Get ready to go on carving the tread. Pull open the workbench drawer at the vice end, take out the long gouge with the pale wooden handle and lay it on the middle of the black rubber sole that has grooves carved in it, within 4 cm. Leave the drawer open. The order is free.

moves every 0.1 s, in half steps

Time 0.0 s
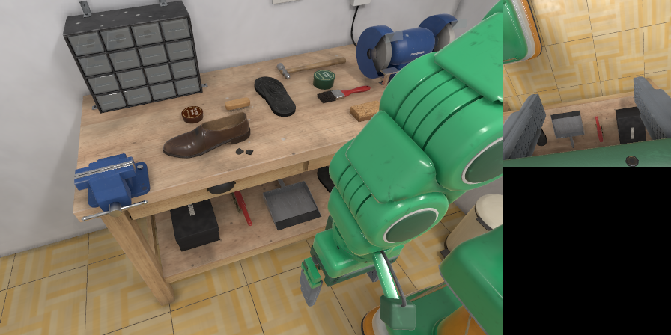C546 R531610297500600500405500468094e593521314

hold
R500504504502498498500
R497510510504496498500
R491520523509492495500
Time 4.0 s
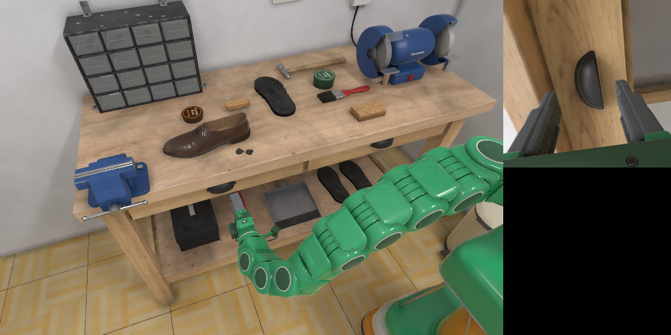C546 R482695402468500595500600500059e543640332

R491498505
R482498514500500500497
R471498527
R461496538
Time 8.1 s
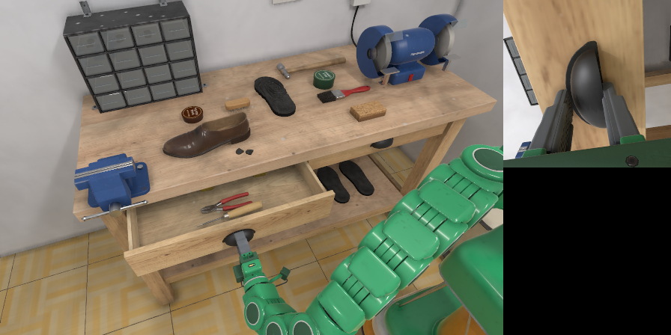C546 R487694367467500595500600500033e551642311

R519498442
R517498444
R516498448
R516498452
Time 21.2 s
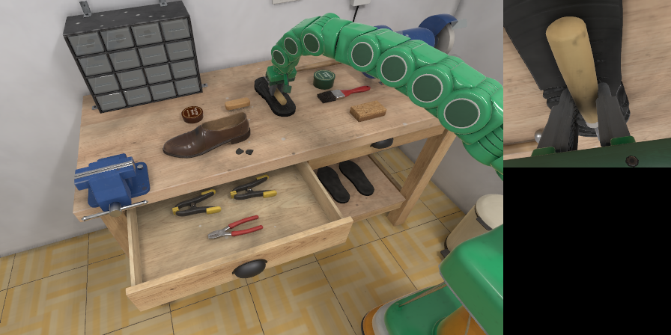C546 R519659504487591539405500468023e572583428

R500510500
R500510498
R502510498
R500498500
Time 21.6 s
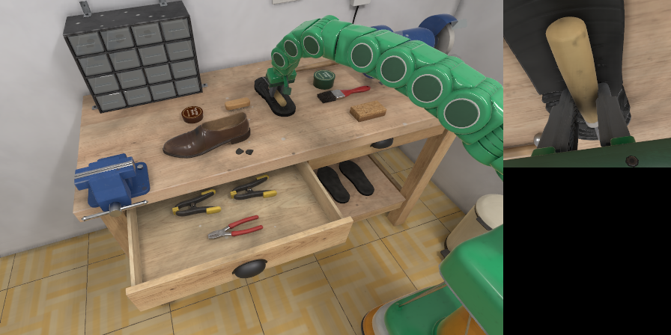C546 R519660504487591539405500468023e572584428

hold
hold
hold
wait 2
R502500498500500500519
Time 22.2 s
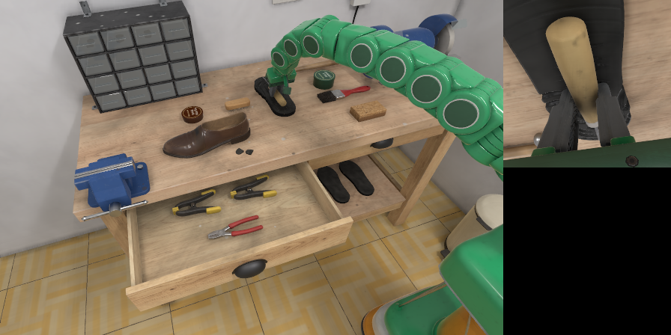C546 R519660504487591539405500468023e572584428

hold
hold
hold
R500496500
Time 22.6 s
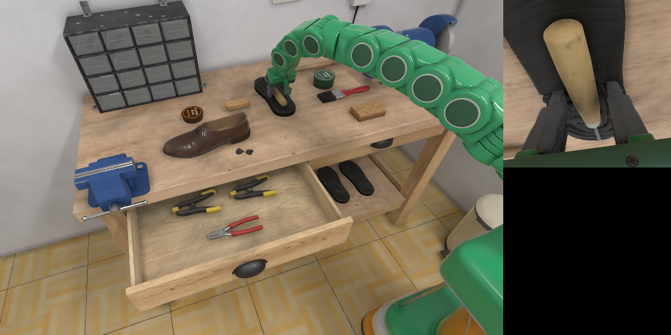C546 R520660504487591539405500468042e572584428

R500488498
R503476492500500500509
R506456483
R509440473500500500512
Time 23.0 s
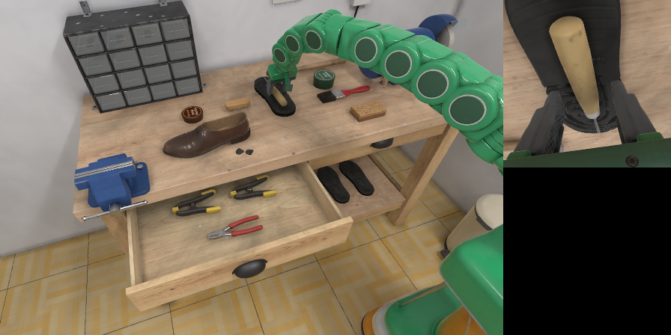C546 R520656503487591539405500468051e573579427

R513434457
R519432444498502500503
R521440442
R518444448
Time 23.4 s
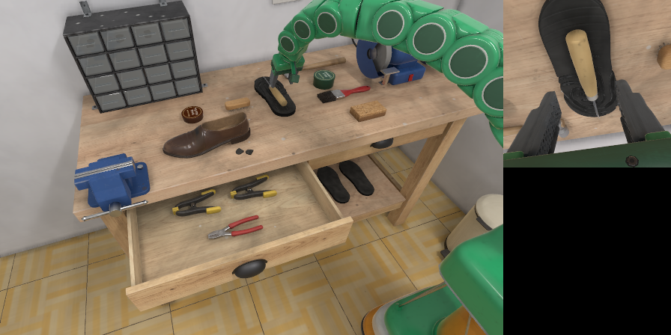C546 R524641491487591539405500469059e580562419

R513464461
R507474477
R503490488
hold
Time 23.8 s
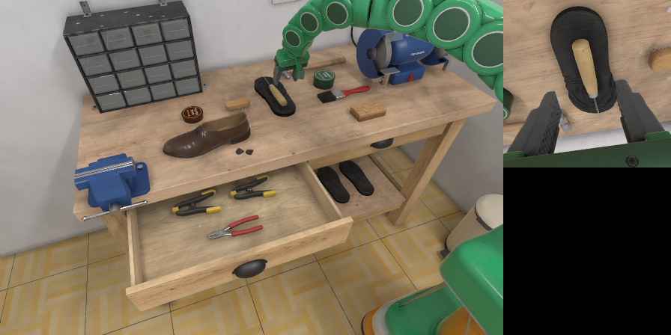C546 R526635485487591539405500469059e583555415

hold
hold
hold
hold
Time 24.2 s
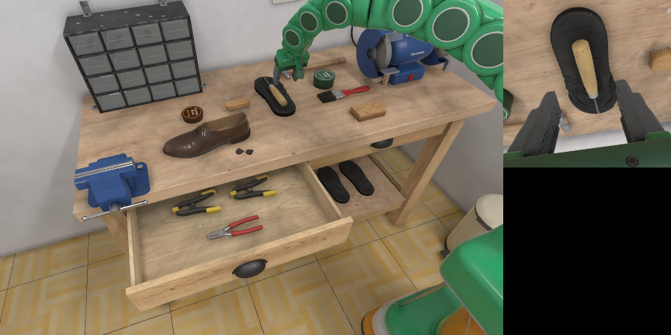C546 R526635485487591538405500469059e583556415

hold
hold
hold
hold
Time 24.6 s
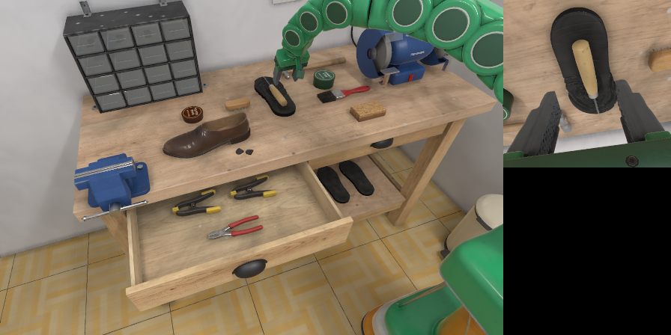C546 R526635485487592538405500469059e583556415

done
